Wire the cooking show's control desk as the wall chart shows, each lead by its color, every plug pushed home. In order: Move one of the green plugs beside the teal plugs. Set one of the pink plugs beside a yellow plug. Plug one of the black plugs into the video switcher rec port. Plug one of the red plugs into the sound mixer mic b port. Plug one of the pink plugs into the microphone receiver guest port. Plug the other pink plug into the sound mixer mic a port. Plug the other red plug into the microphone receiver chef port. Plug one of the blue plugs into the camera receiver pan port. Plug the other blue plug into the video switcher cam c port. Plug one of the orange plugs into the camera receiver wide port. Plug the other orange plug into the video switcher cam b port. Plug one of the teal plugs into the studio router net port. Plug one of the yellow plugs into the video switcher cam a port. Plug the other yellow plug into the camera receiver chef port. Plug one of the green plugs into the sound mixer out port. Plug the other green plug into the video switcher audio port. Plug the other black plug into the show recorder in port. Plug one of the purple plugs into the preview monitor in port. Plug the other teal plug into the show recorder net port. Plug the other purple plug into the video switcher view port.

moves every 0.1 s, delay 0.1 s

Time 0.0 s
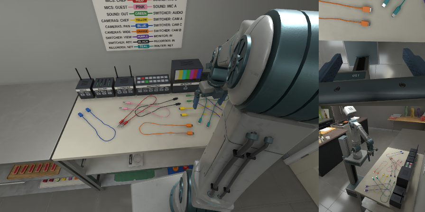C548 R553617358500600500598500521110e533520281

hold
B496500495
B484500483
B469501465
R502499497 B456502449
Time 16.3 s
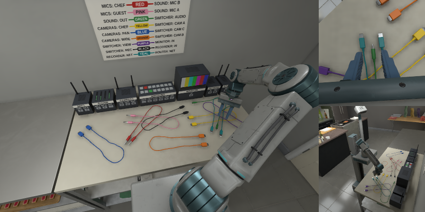C548 R589658374482591462410500543033e590560321

R490502508501503499500e499502504
R481504515502505497500e495501507
R472506520503507496500e490500511
R462507525504510495500e485500515
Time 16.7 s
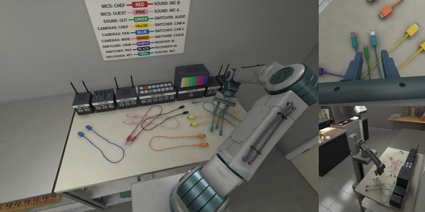C548 R583659379482592465412502548033e589560323

R453508529505513495500e482499517
R444509531505515495500e479499519
R437509531505517496500e476499521
R429509529506519497500e472499521
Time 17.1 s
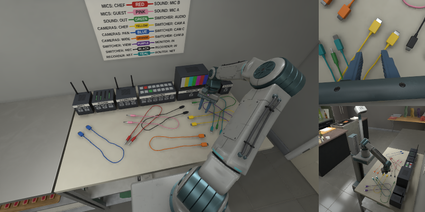C548 R557663393483596476427504568033e579560333

R423508526506521499500e470499520
R418506522505522500500e468499519
R415505517504522502500e466499518
R414504511504522504500e466499516
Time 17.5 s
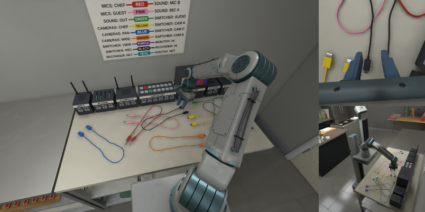C548 R527666401479597487448500586033e568560340

R416502506502522505500e466498513
R419501500501521506500e466499512
R424500496500520506500e468499509
R431499491499518507500e471499507
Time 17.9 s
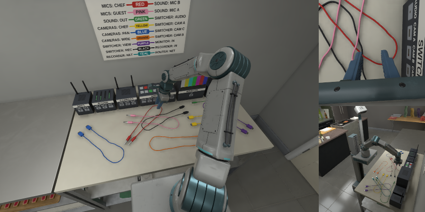C548 R491667402469595498478495597033e553559346

R439498489498516507500e474499505
R449499489497513506500e478500504
R459499490498511505500e483501503
R470499492498508504500e488500501
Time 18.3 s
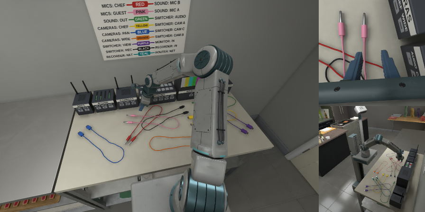C548 R466667398461592502501498600033e541559348

R481498494499505503500
R492499497
hold
R500500500
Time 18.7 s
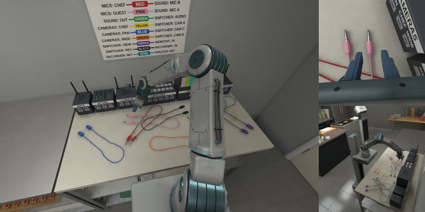C548 R459666395458591504508499600033e537559348

hold
hold
R498508499499500500495
R495516498
R492525498
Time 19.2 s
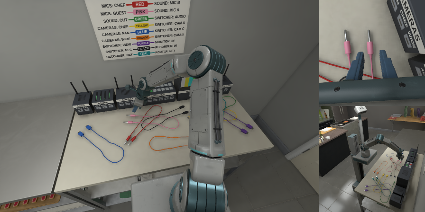C548 R458668395458591503507500600028e536560349

R490530497
R493528498
R496521499
R499512500
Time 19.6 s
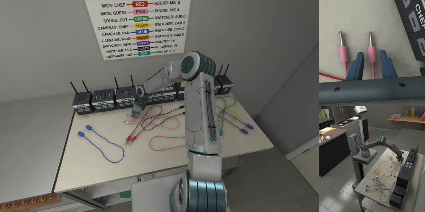C548 R455680394458591503507500600028e532566354

R499505500
hold
hold
R501500500500500500472
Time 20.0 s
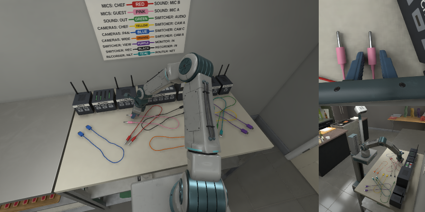C548 R454682394458591503507500600028e531568355

hold
hold
hold
R500499500
R500494500
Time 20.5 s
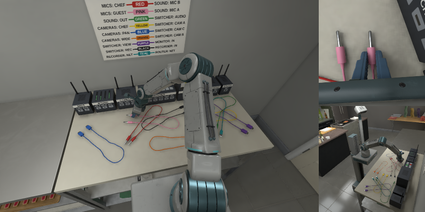C548 R454682394458591503507500600014e531568355

R500487500
R500479500
R500475500
R500478500
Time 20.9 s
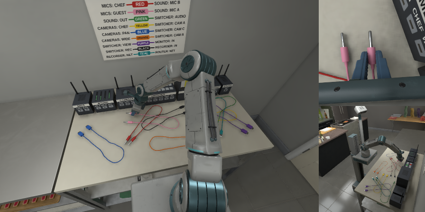C548 R454676394458591503507500600014e532565353

R500484500
R500491500
hold
hold
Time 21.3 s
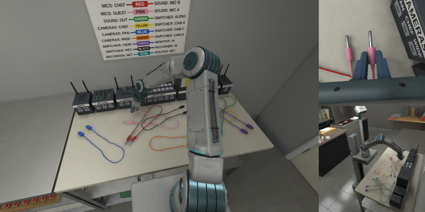C548 R454670394458591503507500600014e533561350

hold
R501499501500505500500
R502498502501511500500
R504497502501518500500
R506497503500523500500
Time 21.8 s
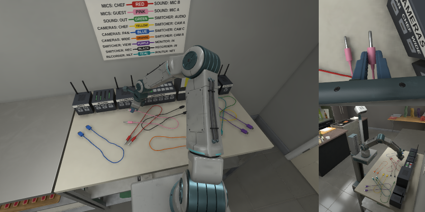C548 R455669395458591506515500599014e531559349

R506496504500527500500
R507496504500529500500
R507496504500530500500
R508496505501530499500
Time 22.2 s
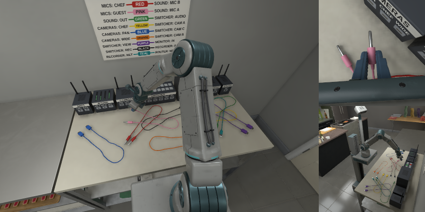C548 R457668396464591521552501586014e521550341

R508496505501530499500
R508495505500530500500
R510496505500530500500
R511497505500530499500
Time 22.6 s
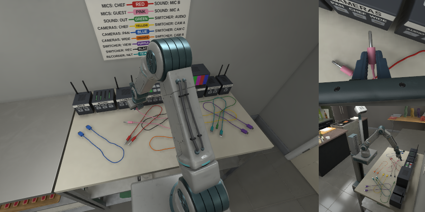C548 R461667398477591535584501554014e504545331

R510497504500530499500
R511497505501530499500
R513497505501530499500
R514498505500530499500
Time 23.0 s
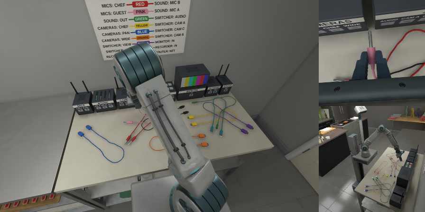C548 R466665401495591542599501512014e486546320

R514499505500530499500
R515499505500530499500
R517499505500530500500
R519499505500530500500
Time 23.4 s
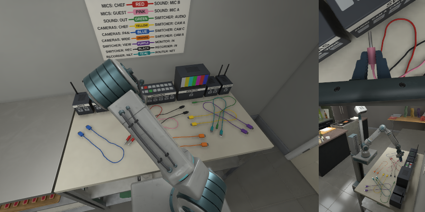C548 R472664403514591540594500467014e471553314

R522499506500530499500
R524500507500530499500
R530500507501530500500
R538501508501530500500
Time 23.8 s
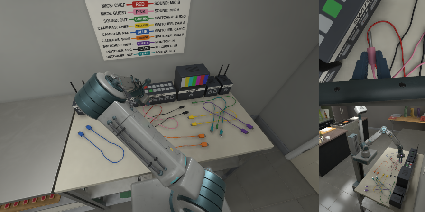C548 R481664405530591529570500428014e463563315

R548502509500527500500
R557503509500524500500
R562503508500519500500
R563503506500514500500
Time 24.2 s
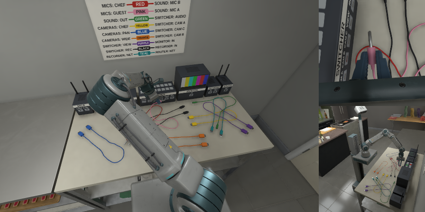C548 R501665409540591515535500406014e466570325

R563503503500510500500
R564501501500506500500
R564500498500504500500
R564501495
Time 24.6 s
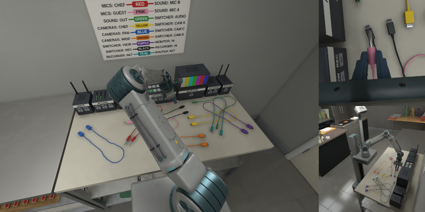C548 R528666412541591508519500402014e477570336

R563504494500502500500
R559508494500505500500e529504520
R545521496500511500500
R529532498500515499500
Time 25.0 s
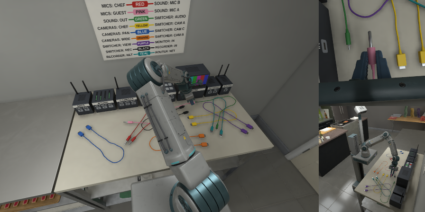C548 R555668410541591506514500401014e490568345

R513531499500514499500
R504523499501511500500
R500511499501506500500
hold
